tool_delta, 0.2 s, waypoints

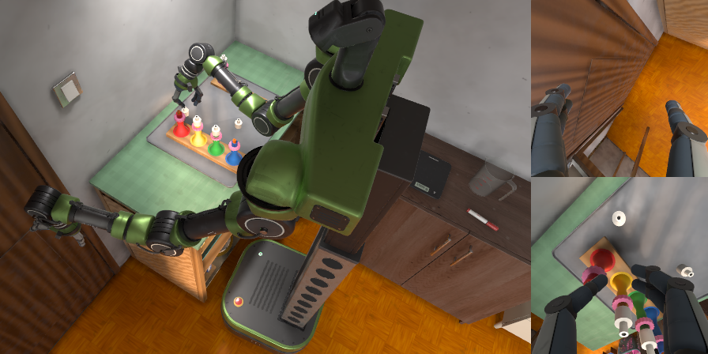R -204 1161 1080, 1 100 -1, 88 0 47, 32, tips 0 -25 145, 12 24 146, -12 24 146. L -551 1180 498, -47 88 9, 86 48 -17, 126, tips 0 75 145, 12 -74 147, -12 -74 147. Base. Camera 1325, 8 84 54, 100 -9 0

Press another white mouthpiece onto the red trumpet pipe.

R548502541500501507495t500504499i500497500m500497500 L500500500 B500500500
